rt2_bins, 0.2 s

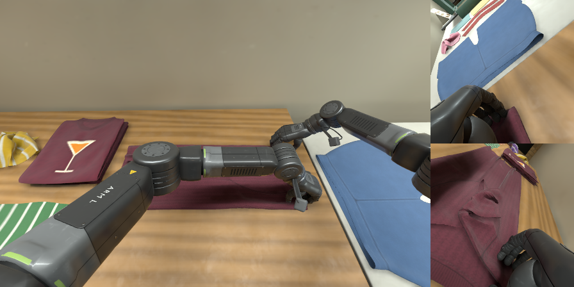R 546 -273 818, 2 7 -100, 11 99 7, 39, tips 15 19 124, 21 73 125, 4 73 125, -12 72 122, -27 77 110. L 339 -274 817, 1 3 -100, 0 100 3, 38, tips 14 -19 124, 21 -72 125, 4 -72 125, -13 -73 121, -27 -76 109. Base. Head 0 46. Camera 95 -3 1372, 66 0 -75, 0 -100 0

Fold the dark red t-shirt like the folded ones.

0 128 130 128 126 128 128 171 128 129 128 128 126 128 128 125 128 128 125 128 128 126 128 128 130 128 127 128 128 176 128 127 128 128 131 128 128 131 128 128 131 128 128 131 128 128 128 128 128 128
